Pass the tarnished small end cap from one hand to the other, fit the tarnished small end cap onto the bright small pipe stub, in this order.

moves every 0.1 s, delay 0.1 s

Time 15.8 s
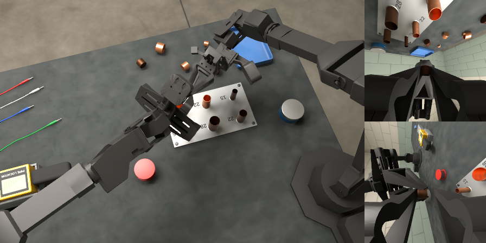C569 R503668334438533429504592539024 L502668337544554571421486560016

R517483525
R519481527501500501500
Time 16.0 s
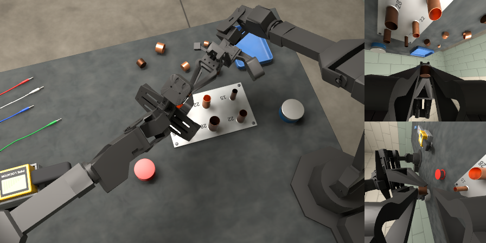C569 R505666337438534429504592540024 L502668337544554571421486560016

R518482526 L500469497503500496500
R516482523 L501481496500500497500
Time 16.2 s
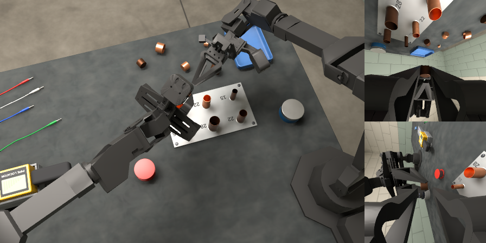C569 R508664341438533429504592540024 L502668337544554571421486560016

R514482520 L501494492496499499500
R513481517 L501508487491499502500
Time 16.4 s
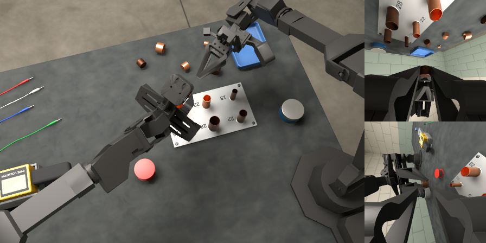C569 R510662344438533429504592539024 L502669336544556571421487560016

R512481516 L501519481486498503500
R511481515 L501526477482498504500
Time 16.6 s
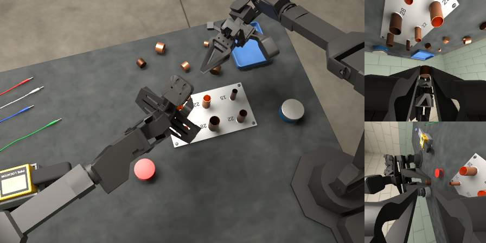C569 R512660346438533429504592539024 L502671334542559568421488560016

R511482515 L501529476481497504500
R511482515 L501529477483497503500
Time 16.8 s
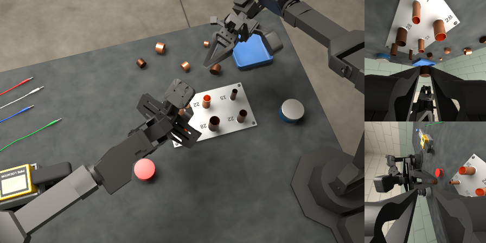C569 R513658348438533429504592539024 L502677331539568562420492559016

R511482515 L501528481487497502500
R510483514 L501525486491498501500
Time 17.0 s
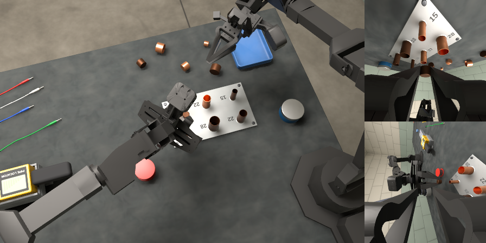C569 R515656350438533429504592539024 L501685327536576555419496558016

R508485512 L500520492494499501500
R506487510 L499517495
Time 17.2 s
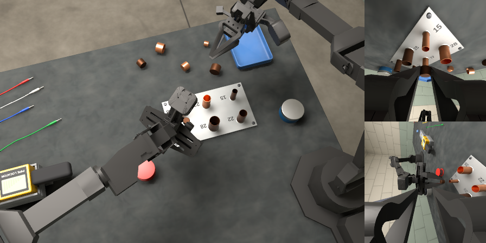C569 R517654352438533429504592539024 L501688325535577553418498558016

L498511498
R502492505
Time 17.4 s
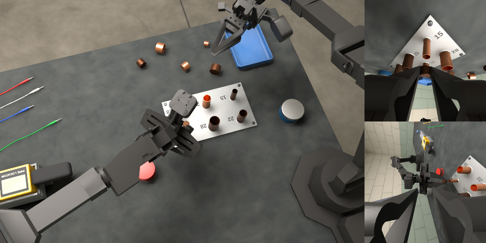C569 R517653353438533429504592539024 L501691325534579551418498558016

hold
hold
